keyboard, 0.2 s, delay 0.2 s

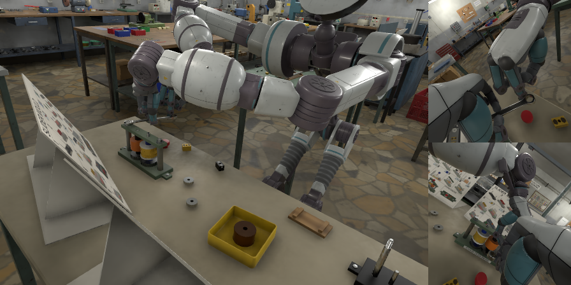R -127 391 925, -23 94 -26, -63 -35 -70, 0, tips 30 54 100, 26 59 154, 8 55 93. L -186 406 882, 4 100 0, 46 -2 -89, 0, tips 26 -43 133, 28 -71 135, 8 -56 78. Base. Camera 514, 3 47 88, 100 -7 0

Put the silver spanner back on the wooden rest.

R> index -1 1 1
